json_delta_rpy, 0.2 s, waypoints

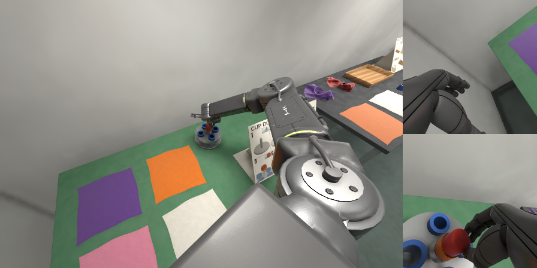R 543 -487 968, 0 -1 -100, 49 -87 1, 10, tips 8 32 101, 20 53 105, 5 55 105, -8 35 49, -18 34 45. L 369 431 1110, 0 0 -100, -100 0 0, 81, tips 13 10 103, 18 -89 104, 3 -90 105, -11 -90 102, -24 -88 86. Base. Head -40 48. Camera 112 -52 1577, 51 -43 -74, -64 -77 0

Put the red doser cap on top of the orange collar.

{"right": {"position": {"x": 2.2, "y": 3.1, "z": 0.1}, "rotation": {"roll": 0.1, "pitch": 0.0, "yaw": 0.1}, "grip": 0.63, "thumb": {"thumb_x": 6.0, "thumb_y": -27.0, "thumb_z": 3.0}, "index": {"index_x": 0.0, "index_y": 16.0, "index_z": 0.0}, "middle": {"middle_x": 0.8, "middle_y": 15.1, "middle_z": 0.7}, "ring": {"ring_x": 0.0, "ring_y": -0.4, "ring_z": 3.6}, "little": {"little_x": 0.6, "little_y": -1.1, "little_z": 4.1}}, "left": {"position": {"x": 0.8, "y": 1.0, "z": -0.8}}, "base": {"forward": 0.0, "left": 0.1, "turn_left": 0.1}}
